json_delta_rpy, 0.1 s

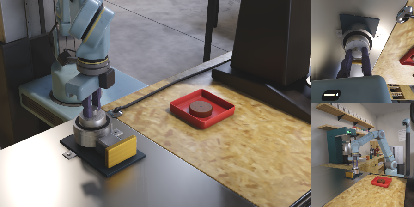R 473 -249 1016, 0 0 -100, -30 95 0, 23. Camera 1244 -851 1597, -60 62 -51, 70 71 3

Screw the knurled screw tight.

{"arm": {"position": {"x": 1.6, "y": -0.4, "z": 0.0}, "rotation": {"roll": 0.0, "pitch": 0.0, "yaw": -11.3}, "grip": 0.19}}
